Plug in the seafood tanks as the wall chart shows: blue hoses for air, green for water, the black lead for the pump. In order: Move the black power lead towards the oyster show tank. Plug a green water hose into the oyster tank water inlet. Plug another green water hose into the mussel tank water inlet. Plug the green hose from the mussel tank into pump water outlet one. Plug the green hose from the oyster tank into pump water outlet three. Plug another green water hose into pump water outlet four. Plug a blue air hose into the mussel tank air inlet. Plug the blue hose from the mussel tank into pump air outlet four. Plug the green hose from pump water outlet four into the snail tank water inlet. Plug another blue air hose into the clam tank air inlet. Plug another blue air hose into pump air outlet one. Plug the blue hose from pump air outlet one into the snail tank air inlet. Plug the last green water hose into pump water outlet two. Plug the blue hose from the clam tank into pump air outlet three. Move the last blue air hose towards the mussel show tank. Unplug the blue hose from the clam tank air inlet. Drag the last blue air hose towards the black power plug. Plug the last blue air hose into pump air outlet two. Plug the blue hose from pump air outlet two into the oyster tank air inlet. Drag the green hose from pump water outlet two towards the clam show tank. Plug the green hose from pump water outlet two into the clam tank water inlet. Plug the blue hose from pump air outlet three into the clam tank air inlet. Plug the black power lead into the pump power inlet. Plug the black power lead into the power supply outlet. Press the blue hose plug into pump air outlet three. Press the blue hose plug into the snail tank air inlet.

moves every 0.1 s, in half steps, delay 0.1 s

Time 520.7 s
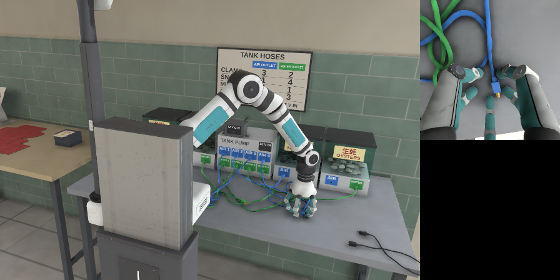C520 R600687548500600500499500400050t500466647i531490647m520527647r481527646l468490646e531553523

R505500512500506500500l501500500
R510500522500510500500r500500501
R515500526501512498500t500501500
R514500524503512500500t500500501
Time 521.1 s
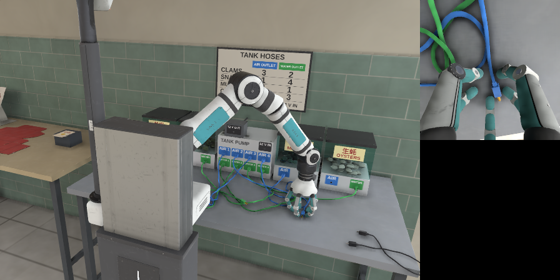C520 R602687551500600500495500400050t500467646i531490647m519527647r481527646l469490646e532554525

R507500511t500500501
R498500496500502500500t500499500
R495500488
R493502486
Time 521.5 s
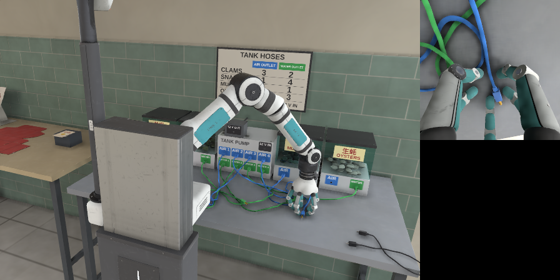C520 R603687552500600500490500400050t500467647i531490647m520527647r481526647l469490646e532555526

hold
R495500496
Rm500501500
Rr499502500
Rt500502500i498501500m499499500r500499500l501501500
Rt500505500i495502500m497496500r503496500l504502500
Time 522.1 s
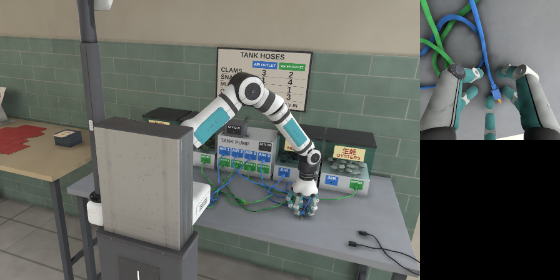C520 R602687551500600500490500400050t500467647i531489647m520527646r481526646l469489646e532555525

Rt500508500i492503500m495493500r505493500l508503500
Rt500510500i490504500m493491500r507491500l510503500
Rt500511500i489504500m493491500r507491500l511504500
Rt500511500i489504500m493490500r507490500l511504500
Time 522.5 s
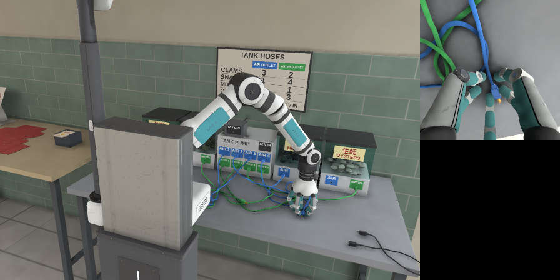C520 R602687551500600500490500400032t500476647i523493647m515519647r486519647l477492647e532555525

Rt500505499i496501499m498498499r503496499l504502499
Rt500507496i490503494m491490494r509491494l510503495
Rt500513493i481506489m485483488r515484488l517505490
Rt500516491i477507486m482479485r517481485l521506487
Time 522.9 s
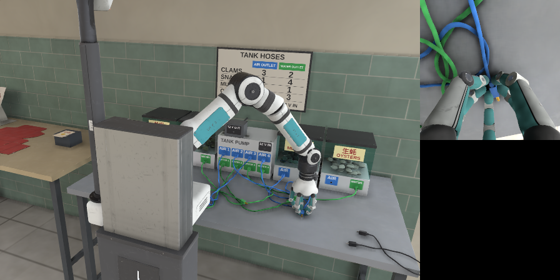C520 R602687551500600500490500400019t500484645i515495645m513514647r487512646l488496644e532555525

Rl515505490
Rt500512493i481504488r516488488
Rl511505492
hold
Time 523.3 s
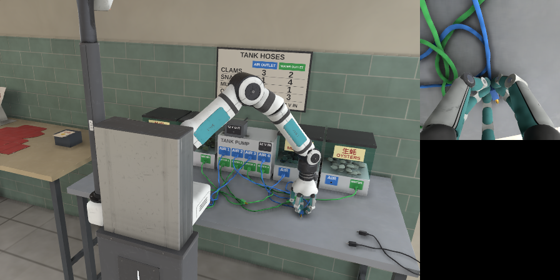C520 R602687551500600500490500400012t500488644i512498644m512510646r488506644l494496641e532555525

hold
R498490499
R498482499500498500500
R503470503500488500500
R510464506500472500500
R519468511500452500500
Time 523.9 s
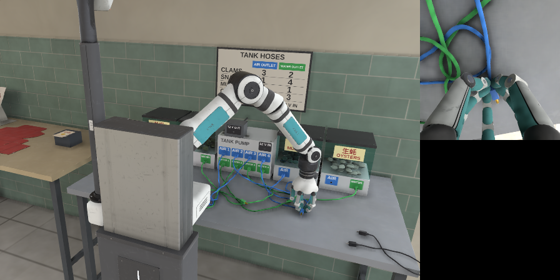C520 R603684551500600500494500400012t500488644i512498644m512510646r488506644l494497641e531554525

R527476517500432500500
R533480523500420500500
R536484522500416500500
R539488522501414498500
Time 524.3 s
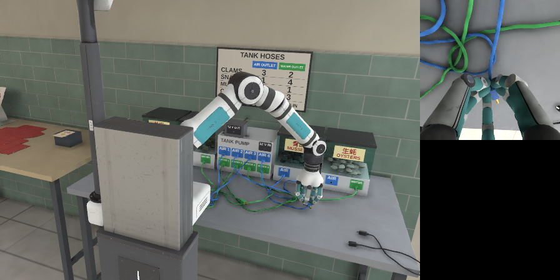C520 R609678555500600500540500409012t500488644i512498644m512510646r488506644l494496641e532555526

R539492522501412498500
R538494524501412498500
R538496524503412497500
R538498524507412495500
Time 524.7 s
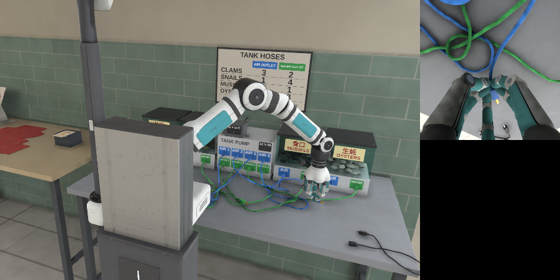C520 R618677560500600501588500453012t500488644i512498644m512510646r487506644l494496641e536561528

R538498524508412494500
R538498524506412492500
R538498524506412490500
R538502524506414490500
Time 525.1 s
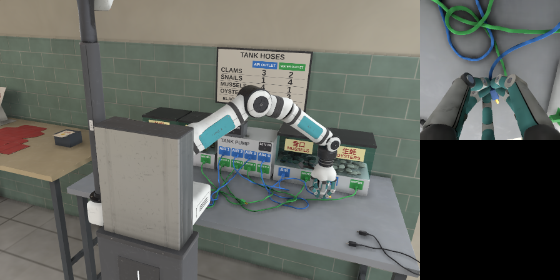C520 R626677566502600506598497517012t500488644i512498644m512510646r487506644l494496641e540567529

R538502524505414488500
R538504524504412485500
R538504524506414484500
R533506525504418485500
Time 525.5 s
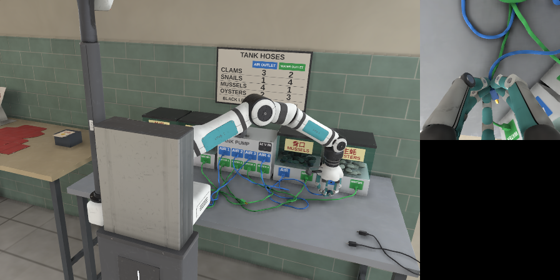C520 R635678572505599512566488574012t500488644i512498644m512511646r487506644l494496641e545575530

R530508530503424484500
R523510535504440485500
R516510537505460488500
R511508530504480493500
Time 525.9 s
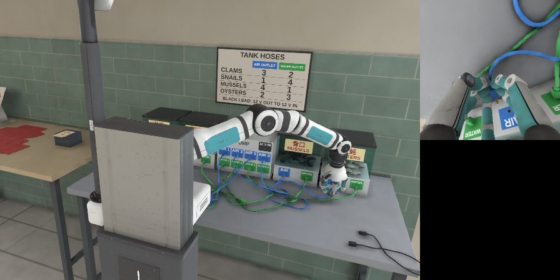C520 R642680578507598518516481597012t500488645i511499644m511511646r487506644l494496641e548585532

R506504521
R502500510501498498500
hold
hold
